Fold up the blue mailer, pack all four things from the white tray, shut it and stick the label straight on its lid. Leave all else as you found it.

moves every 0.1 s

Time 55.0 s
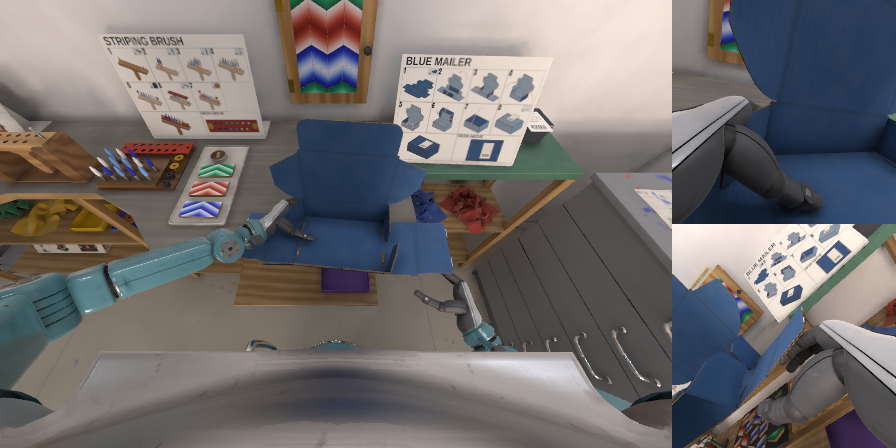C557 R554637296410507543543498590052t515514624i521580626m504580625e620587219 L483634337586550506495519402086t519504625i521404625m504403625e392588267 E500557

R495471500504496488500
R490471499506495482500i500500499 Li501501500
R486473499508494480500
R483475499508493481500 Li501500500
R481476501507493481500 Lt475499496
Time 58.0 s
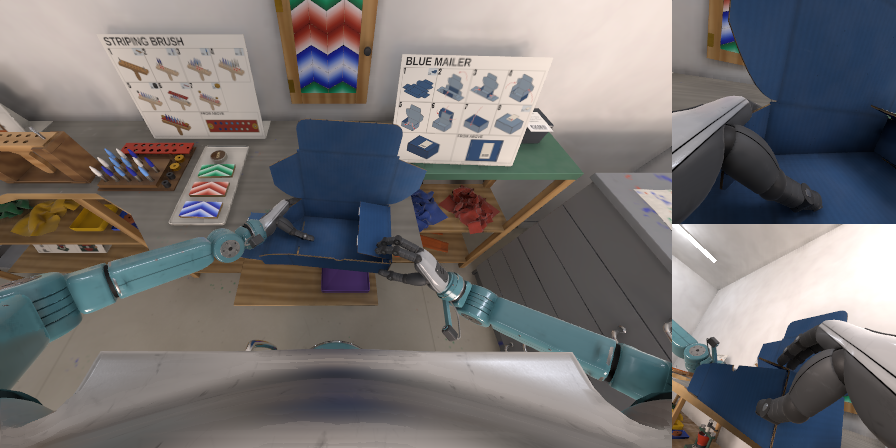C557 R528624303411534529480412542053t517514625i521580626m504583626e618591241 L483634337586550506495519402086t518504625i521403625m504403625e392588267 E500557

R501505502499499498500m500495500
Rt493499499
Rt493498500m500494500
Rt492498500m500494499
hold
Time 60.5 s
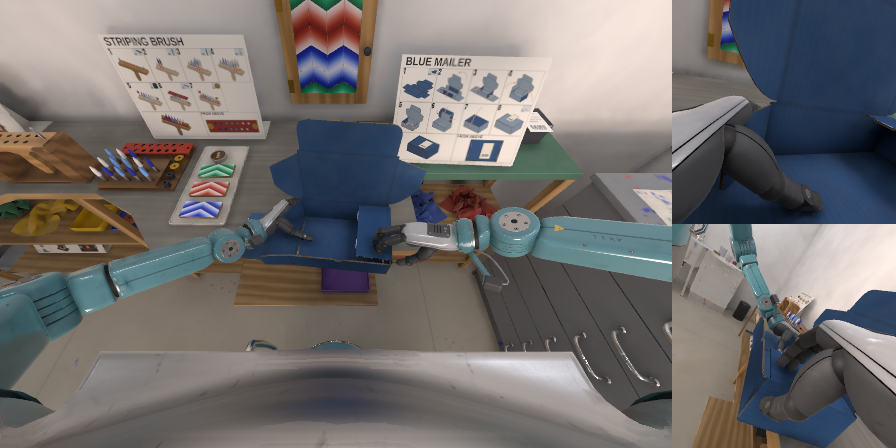C557 R532620305455589497415457530047t515519624i521577625m504583625e628557266 L483634338586550506495519402088t518504624i521401625m504403625e392588267 E500557

R497499503501496493500t500508499i500495499 Li501504500
R497500503500499498500t500507499i500495500m500494500 Lt475499495
R497502502500501503500t501506499i500495500m500494500
R498504501501502510500t501507499i500494500m500494500 Lt474499495
R500506500503503515500t501507498i500494499m500494499 Lt473499496
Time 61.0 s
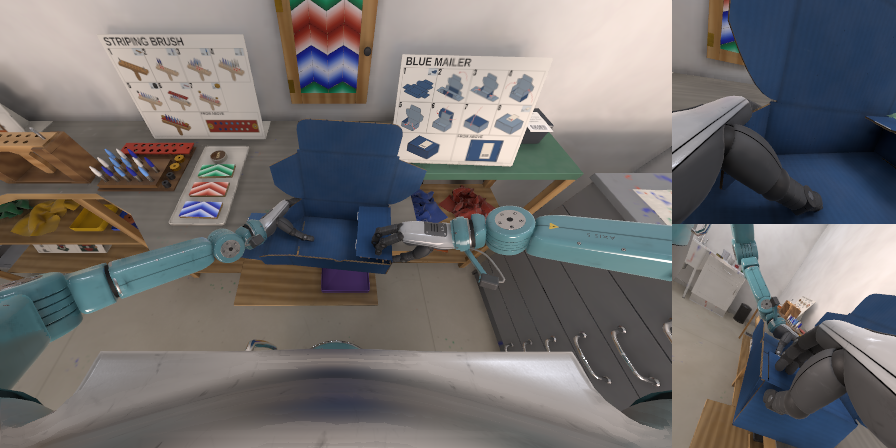C557 R531620305450586499417452529030t516527623i521568625m504576625e628558267 L483634337586550506495519402087t519505624i521404625m504403625e392588267 E500557

R500507501503503513500t500503500i500498500m500496500e501526481
R497506502502502502500t500500501i500501500e499503501 Lt473498496i500501501
R494505502501501491500i500501500m500498500 Lt472498495
R493504503500501486500m500499500 Lt471498495i500501501
R493504502500501485500t500503499
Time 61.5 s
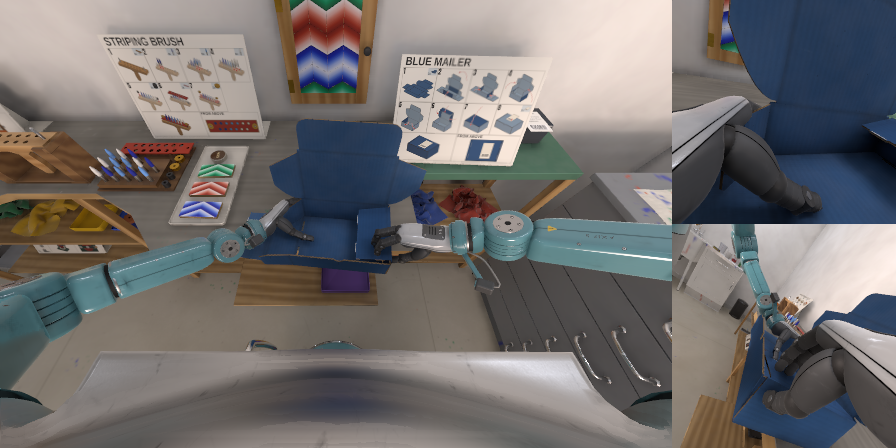C557 R530621306456590503415457529031t516525624i521568624m504574624e627556268 L483634338586550506495519402088t518505624i521401625m504403625e392588267 E500557

R494505502500500487500t500503499m500501501
R496505502500499490500t500504499 Lt471497495
R496505502499498491500 Li501503500
R496505502499498491500 Lt470497495
R496505502499498491500i500501500 Li501503500
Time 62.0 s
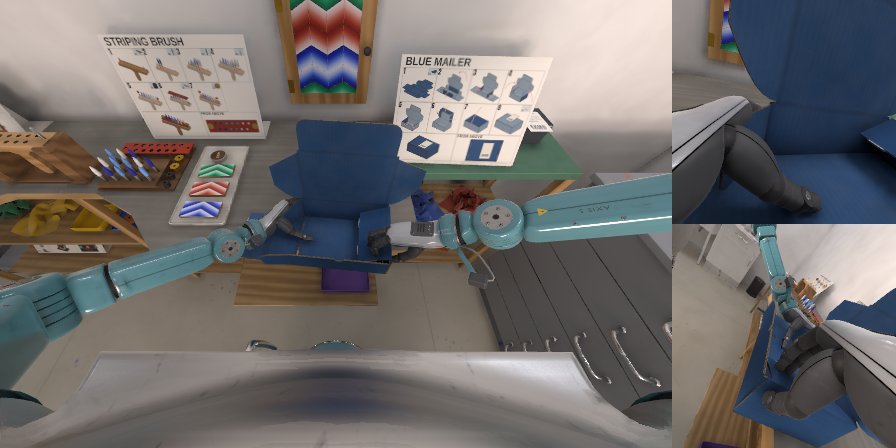C557 R529622306473596502408473527032t516525624i521568624m504575625e619540283 L483634338586550506496519402086t517504624i521403625m504403625e392588267 E500557

R496505502499498491500 Lt470497495
R496505503499498491500e478481520
R497505503500498492500e482486515
R497505502500498492500e484492512 Lt471497495
R497505502499498492500e485493511 Lt472498495i501500500
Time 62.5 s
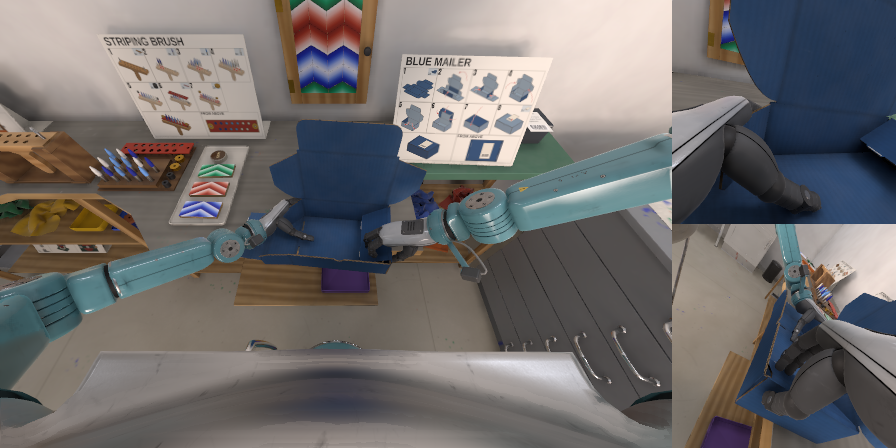C557 R529623307487599501404487524033t516525624i521569624m504575625e610530291 L483634337586550506495519402086t517504624i521404625m504403625e392588267 E500557

R497505502498498492500e484494511 Lt472498496
R497505502499498492500e484493511
R497504501499498492500e484493510 Lt473498496i500500501
R497504501499498492500e484494510
R497505501499498492500e483494510 Lt474499496
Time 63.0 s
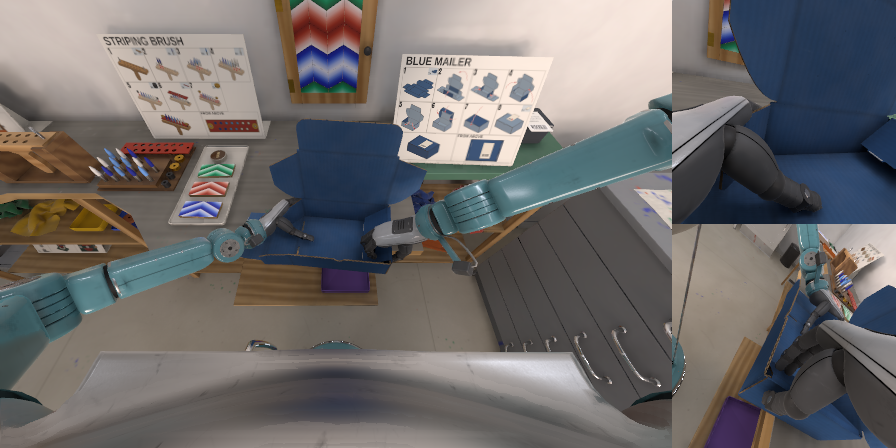C557 R529624307500600500402500521032t516525624i521569624m504575625e602525296 L483634337586550506495519402087t518504625i521402625m504403625e392588267 E500557

R498507504501496495500e488500507
R500511508503493500500t499505499i500499500m500497499e496509504
R501514513507492503500t499506499i500498500 Lt490497500m500501500
R502514517512493504500t500507498i500497500 Lt496493501i500505501m500503500
R502511521518494505500t500508499i500496500m500498500 Lt497489501i500507501m500504500
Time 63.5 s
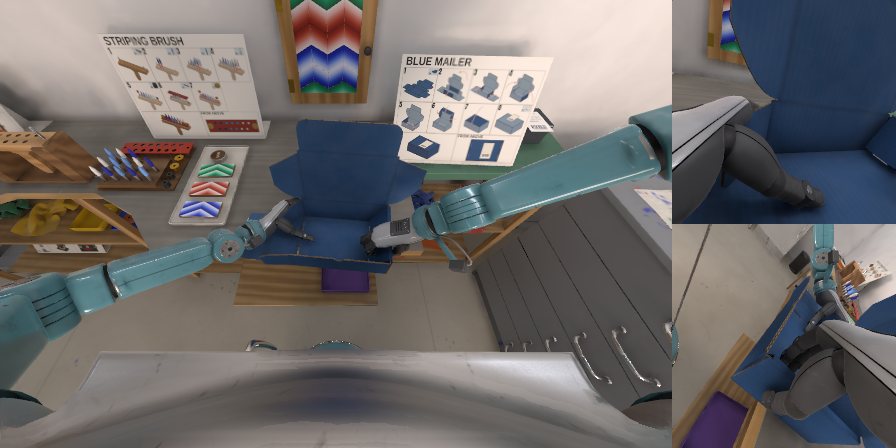C557 R530629311501599510401500511031t516525624i521569624m504572624e603530297 L483635337586551506495519402085t521503625i521402626m504404625e392588267 E500557

R503509525525496505500t499510498i500495500
R504508528527498504500t498512498m500498500 Lt493492501
R504506529524499502500 Lt492498500i500502501m500499500
R502505529521500501500t497511498 Lt492502499i500501500
R501504528520500500500t497507499i499500500m500501500 Lt491506499i501500500m500498500
